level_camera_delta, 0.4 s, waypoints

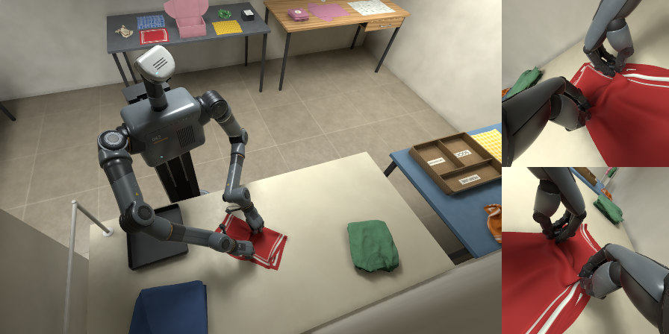R 18 1226 379, 2 100 0, 100 -2 5, 0, tips 16 45 120, 25 59 124, 6 58 124, -13 53 121. L 58 1224 493, 2 100 -3, -71 3 71, 0, tips 18 -45 121, 25 -60 125, 6 -59 125, -13 -53 121. Base. Camera 1252, 3 81 59, 100 -4 0

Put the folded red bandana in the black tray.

R500503501500500500500t501497501i500497499m500500500r499506500 L500505500500500500500t505471483i498524489m500512495r500501500 B500500500
